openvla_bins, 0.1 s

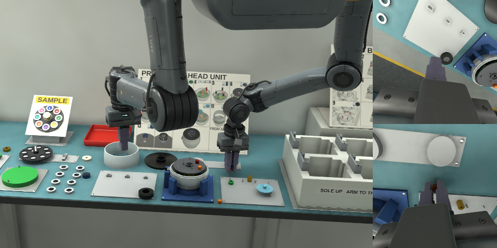R 149 146 1562, -5 92 40, 97 -5 24, 10. L -188 64 1394, -4 92 40, 93 -11 34, 0. Base. Camera 780, 4 -92 -40

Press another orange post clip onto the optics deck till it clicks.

116 120 118 128 123 126 0 128 128 128 128 128 128 1 128 128 128
